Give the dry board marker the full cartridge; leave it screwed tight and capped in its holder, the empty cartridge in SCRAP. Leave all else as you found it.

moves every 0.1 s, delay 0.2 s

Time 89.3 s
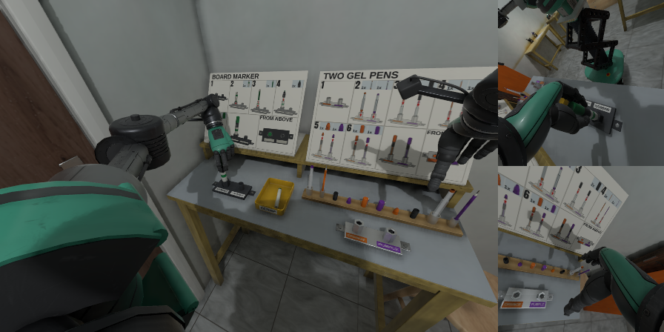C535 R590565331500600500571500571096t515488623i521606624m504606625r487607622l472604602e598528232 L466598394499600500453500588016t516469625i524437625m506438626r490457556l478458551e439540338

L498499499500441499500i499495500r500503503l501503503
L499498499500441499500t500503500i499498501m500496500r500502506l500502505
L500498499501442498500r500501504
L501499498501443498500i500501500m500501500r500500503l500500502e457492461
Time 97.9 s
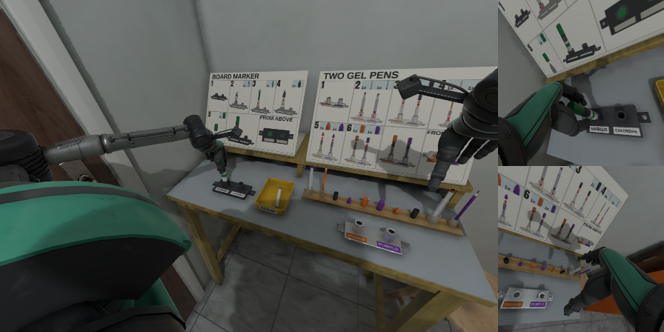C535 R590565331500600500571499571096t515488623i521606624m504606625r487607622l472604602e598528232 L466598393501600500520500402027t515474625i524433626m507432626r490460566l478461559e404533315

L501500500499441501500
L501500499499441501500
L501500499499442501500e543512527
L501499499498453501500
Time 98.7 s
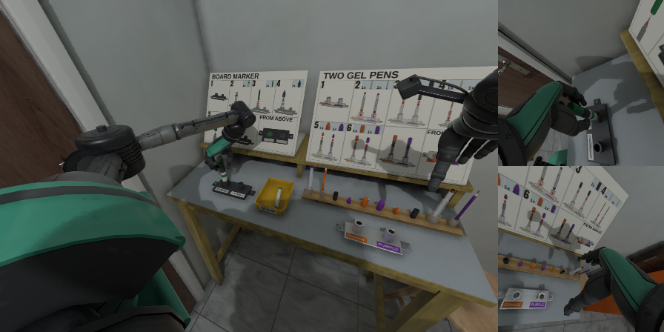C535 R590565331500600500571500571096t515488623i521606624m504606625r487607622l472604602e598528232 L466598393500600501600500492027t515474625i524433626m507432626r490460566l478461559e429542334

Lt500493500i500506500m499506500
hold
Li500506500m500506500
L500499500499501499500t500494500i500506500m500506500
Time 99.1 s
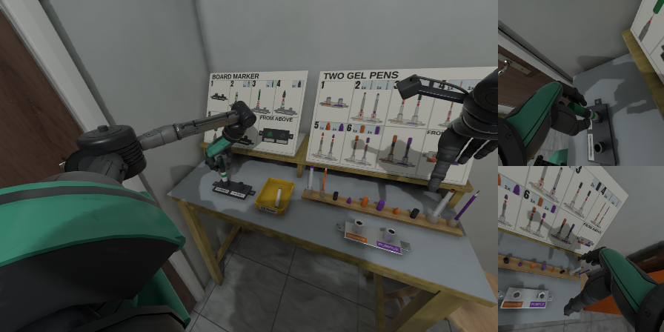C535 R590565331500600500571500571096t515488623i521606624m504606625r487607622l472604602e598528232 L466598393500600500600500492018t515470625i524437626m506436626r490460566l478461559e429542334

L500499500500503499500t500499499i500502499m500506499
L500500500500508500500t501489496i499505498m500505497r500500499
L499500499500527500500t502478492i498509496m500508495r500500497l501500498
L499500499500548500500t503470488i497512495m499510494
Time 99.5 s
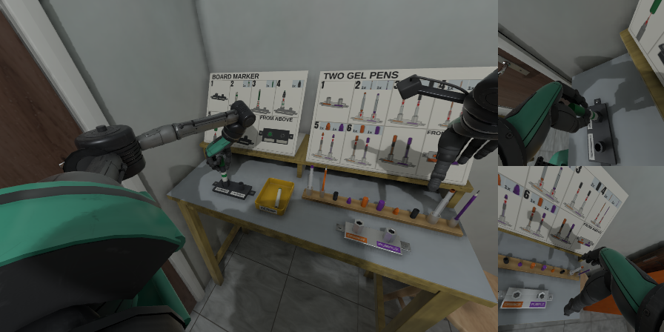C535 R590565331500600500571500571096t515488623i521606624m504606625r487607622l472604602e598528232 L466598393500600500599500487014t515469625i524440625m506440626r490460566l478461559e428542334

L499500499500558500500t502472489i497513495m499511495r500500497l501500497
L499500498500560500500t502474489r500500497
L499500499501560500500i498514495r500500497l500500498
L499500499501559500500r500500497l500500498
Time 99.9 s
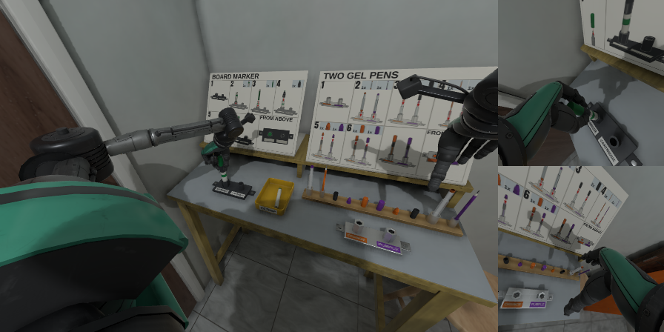C535 R590565331500600500571500571096t515488623i521606624m504606625r487607622l472604602e598528232 L466598393500600499561499421011t516466624i523439625m506440625r490460563l479460556e412537324

L499499499500554499500
L499499499500549499500m500512494r500500497l500499498
L499500500500546499500
L499500500500542499500r500499498l500499498
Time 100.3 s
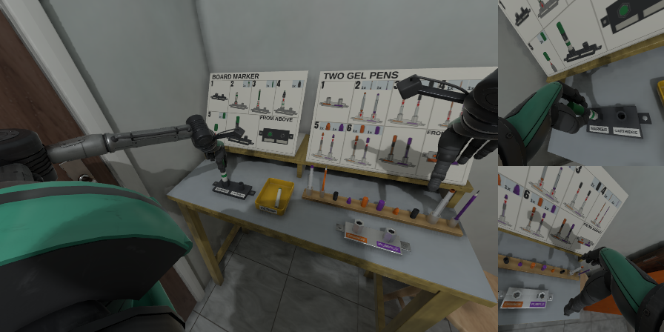C535 R590565331500600500571500571096t515488623i521606624m504606625r487607622l472604602e598528232 L466598393499600499477499403011t516466624i524439625m506440625r490460559l479460554e402531311

L499499501501536499500
L499499501501525499500
L500499500500517499500t500475490r499499499l500499498
L500499499500494500500
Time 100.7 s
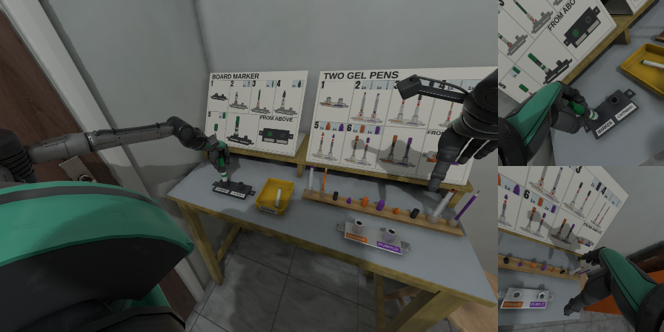C535 R590565331500600500571500571096t515488623i521606624m504606625r487607622l472604602e598528232 L466598393499600500438500421011t517466624i524439625m506440625r490460558l478459552e400530309

hold
Lt499475490r500499499
hold
hold
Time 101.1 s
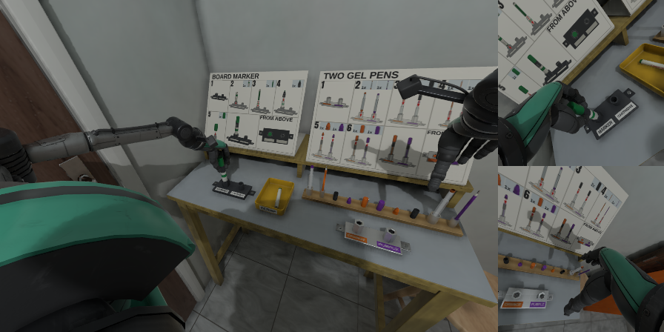C535 R590565331500600500571500571096t515488623i521606624m504606625r487607622l472604602e598528232 L466598393499600500443500418011t516466624i524439625m506440625r490458556l478458551e400529309

L500499500500506500500
L500500500499512499500
L500500500499514499500
L500500499500514500500
L500500500500496500500
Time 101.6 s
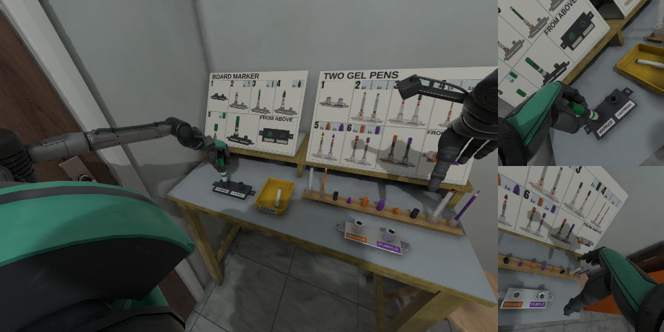C535 R590565331500600500571500571096t515488623i521606624m504606625r487607622l472604602e598528232 L466598393500600500432500426011t517466624i524439625m506440625r490458556l478458551e401530310

hold
hold
hold
hold
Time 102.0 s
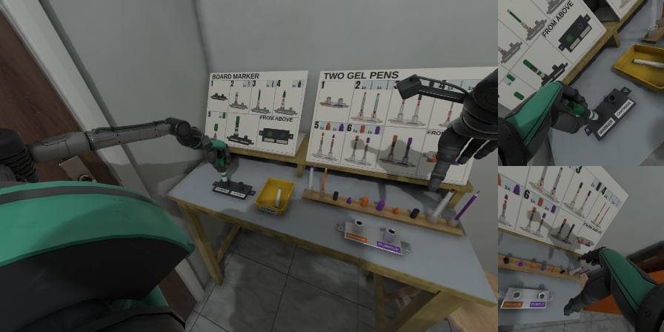C535 R590565331500600500571500571096t515488623i521606624m504606625r487607622l472604602e598528232 L466598393500600500435500424011t516466624i524440625m506440625r490458556l478458551e400529310

L500499499500506500500
L499499499501512500500
L499500500501514500500
L499500500500515500500t498475490m499511495r500499499
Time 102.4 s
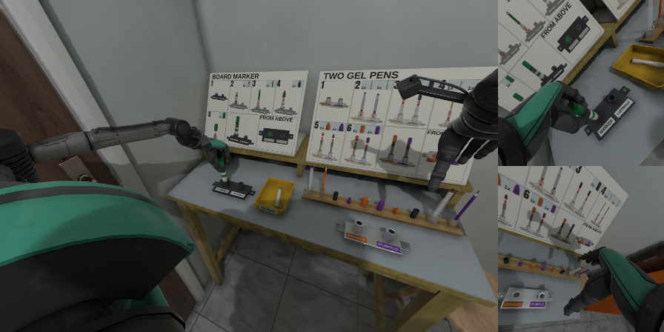C535 R590565331500600500571500571096t515488623i521606624m504606625r487607622l472604602e598528232 L466598393500600500429500430011t516466624i524439625m506440625r490458556l478458551e400530310

L499500499499520501500
L500500499500524501500
L500500500500521500500
L500500500500500500500
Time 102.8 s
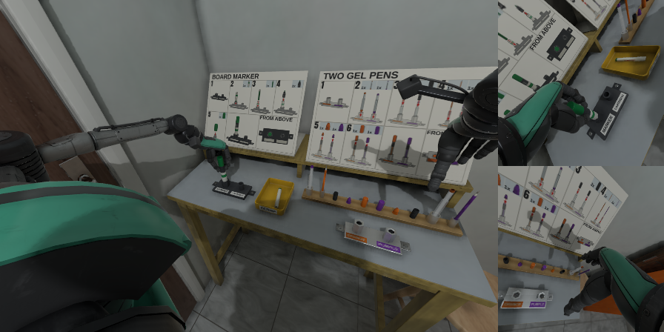C535 R590565331500600500571500571096t515488623i521606624m504606625r487607622l472604602e598528232 L465598393500600500412500452010t518465624i524439626m505440625r490457556l478458551e402532313

Lt493477490i497516494
hold
hold
hold
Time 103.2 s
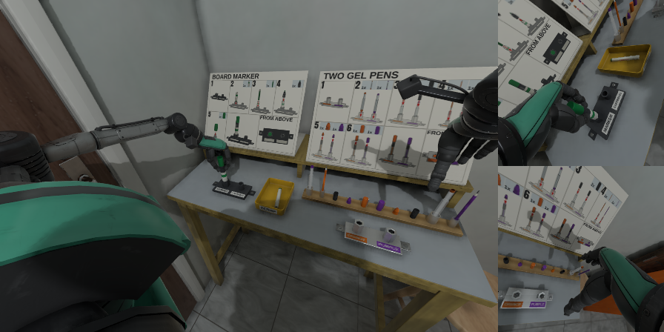C535 R590565331500600500571500571096t515488623i521606624m504606625r487607622l472604602e598528232 L465598393500600500412500452010t518465624i525439626m505440625r490457556l478458551e402532313

Lt496478491i497515494
Lt496489496i499507498m501505498
Lt500501500i500499500m500499500
hold
Lt500502500i500498500m500498500
Lt499502500i500498500m500498500
Lt499503500i500497500m500497500
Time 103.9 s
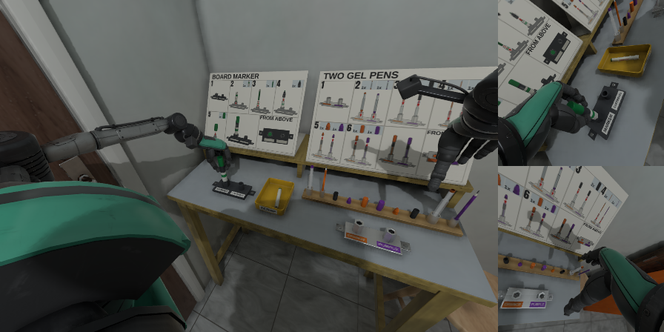C535 R590565331500600500571500571096t515488623i521606624m504606625r487607622l472604602e598528232 L465598393500600500412500452014t519467624i525437626m504439625r490457556l478458551e402532313

Lt498509500i499492500m500490500r500501502l500501501
Lt497514500i499488500m501484500r500502506l501502505
Lt497514500i499489499m501487500r500501505l500502504
Lm501493500r500501507l501501506
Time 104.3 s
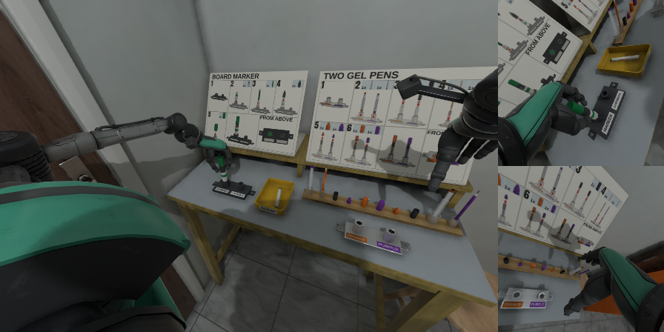C535 R590565331500600500571500571096t515488623i521606624m504606625r487607622l472604602e598528232 L465598393500600500412500452031t517475624i524429626m505429625r490459558l478459552e402532313

Li500497500m501498500l500501504
Lr500501504l501500504
Lr500500502l500500502
hold
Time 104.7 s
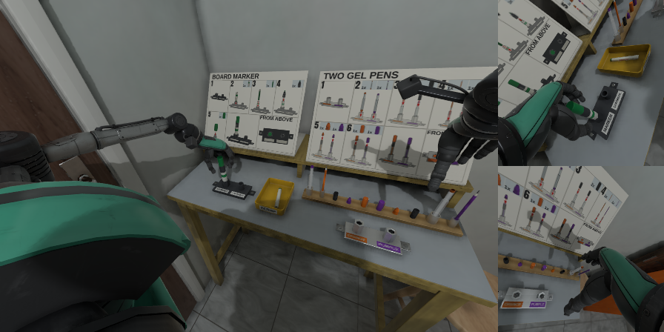C535 R590565331500600500571500571096t515488623i521606624m504606625r487607622l472604602e598528232 L465598393500600500412500452047t515484624i524422626m506422625r490460565l479461559e402532313

Lr500500501l500500501
hold
L500492499
L500480499
L500467499
L500458499
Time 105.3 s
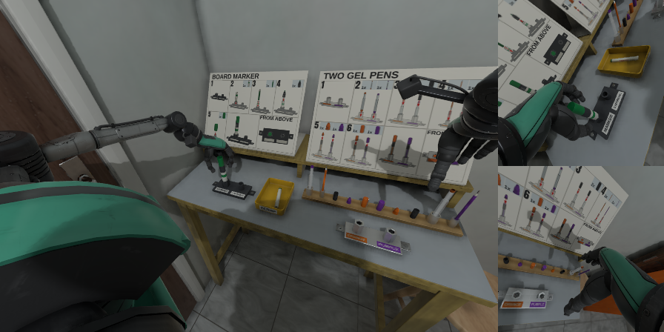C535 R590565331500600500571500571096t515488623i521606624m504606625r487607622l472604602e598528232 L465595393500600500412500452047t515484624i524422626m506422625r490460566l479461560e402532312

L505458491
L512465478
L517473467
L519479461
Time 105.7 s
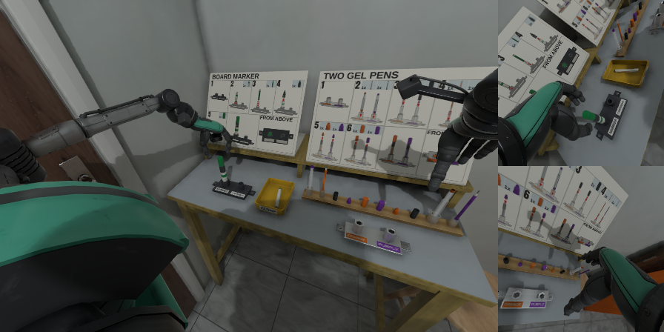C535 R590565331500600500571500571096t515488623i521606624m504606625r487607622l472604602e598528232 L469577387499600501412500452047t515484624i524422626m506422625r490460566l479461560e400530309

L520484461499500499500
L519487465e493500488
L515490471e495501491
L511492478
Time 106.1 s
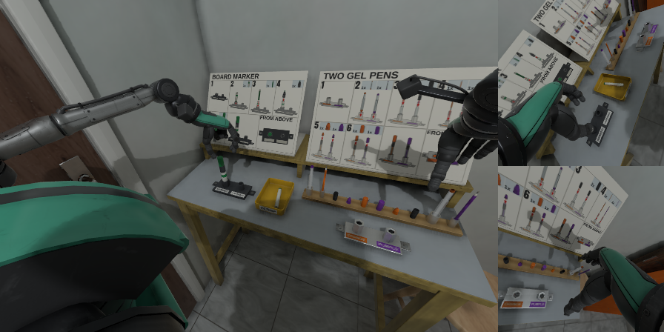C535 R590565331500600500571500571096t515488623i521606624m504606625r487607622l472604602e598528232 L476571373500600501412500452047t515484624i524422626m506422625r490460566l479461560e396528302

L507495486
hold
hold
hold
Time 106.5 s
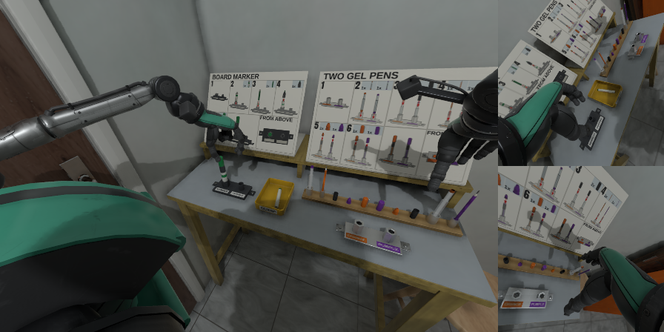C535 R590565331500600500571500571096t515488623i521606624m504606625r487607622l472604602e598528232 L479569366500600500412500452047t515484624i524422626m506422625r490460566l479461560e395527300

L500500500
hold
hold
hold
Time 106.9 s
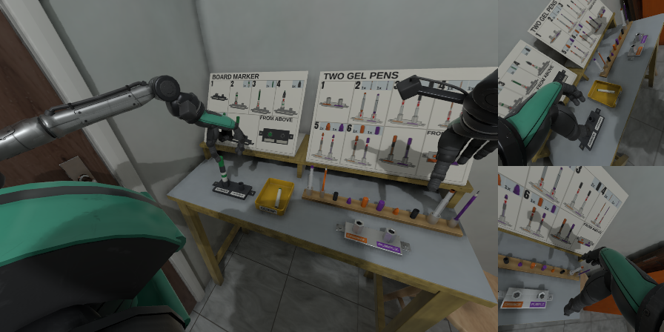C535 R590565331500600500571500571096t515488623i521606624m504606625r487607622l472604602e598528232 L479569367500600500412500452047t515484624i524422626m506422625r490460566l479461560e395527300

hold
hold
hold
hold
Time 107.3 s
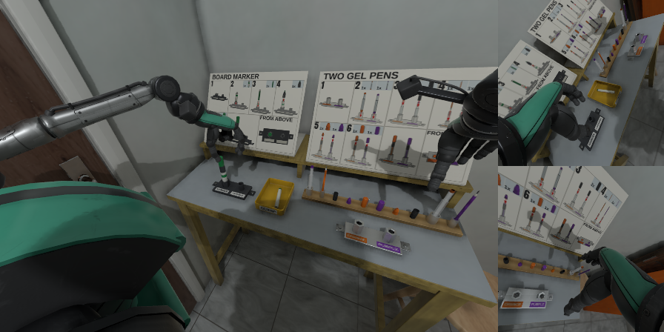C535 R590565331500600500571500571096t515488623i521606624m504606625r487607622l472604602e598528232 L479569367500600500412500452047t515484624i524422626m506422625r490460566l479461560e395527300

hold
hold
hold
hold
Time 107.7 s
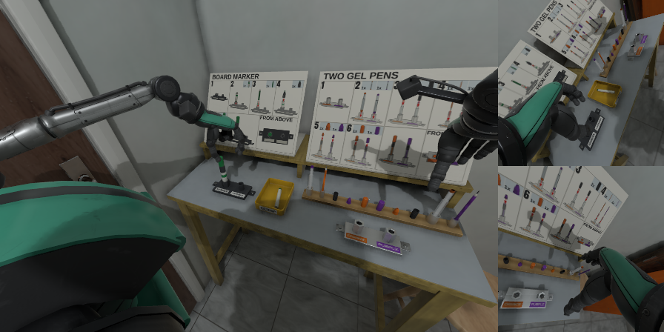C535 R590565331500600500571500571096t515488623i521606624m504606625r487607622l472604602e598528232 L479569367500600500412500452047t515484624i524422626m506422625r490460566l479461560e395527300

done
